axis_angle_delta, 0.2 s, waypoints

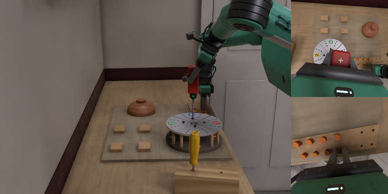R 378 -236 37, 0 0 -100, -6 -100 -1, 17. L 490 18 260, 48 -11 -87, -23 -97 -1, 42. Base. Camera 743 1322 635, -5 -95 -32, -100 6 -2

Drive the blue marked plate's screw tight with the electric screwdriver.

right position: 0.0 0.0 0.0; rotation: 0.02 -0.99 -0.10 0.1; gripper: 0.0
left position: 0.0 0.0 0.1; rotation: 0.07 0.41 0.91 1.4; gripper: 3.2
base: 0.0 0.0 0.0
